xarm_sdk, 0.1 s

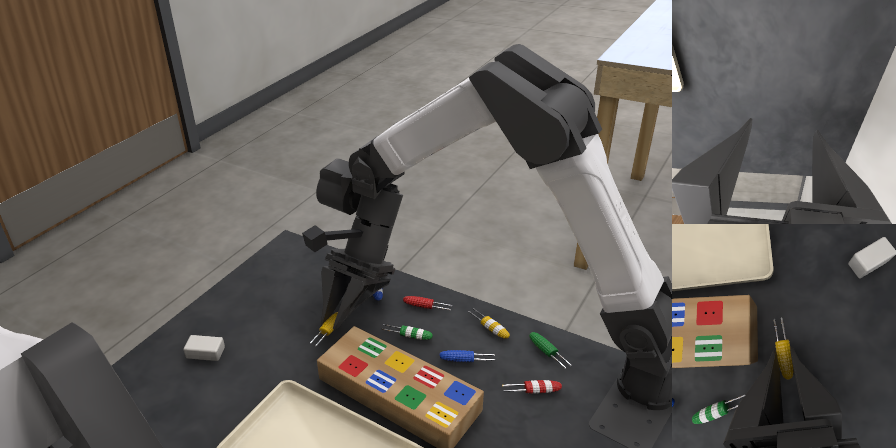R 439 -140 833, 0 55 -84, 99 14 9, 17. L 399 296 927, -1 -1 -100, 4 100 -1, 75. Camera -48 345 1449, 57 -60 -55, -76 -65 -8
right.set_servo_cartesian([439.3, -139.5, 833.4, 174.0, -32.6, 101.6])
right.set_gripper_position(192)
left.set_servo_cartesian([398.8, 296.1, 926.6, -179.7, -0.6, 177.8])
left.set_gripper_position(850)

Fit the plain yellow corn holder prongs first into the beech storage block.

right.set_servo_cartesian([432.7, -138.1, 849.7, 168.4, -32.4, 110.8])
right.set_gripper_position(79)
left.set_servo_cartesian([398.8, 296.1, 926.7, -179.7, -0.6, 177.8])
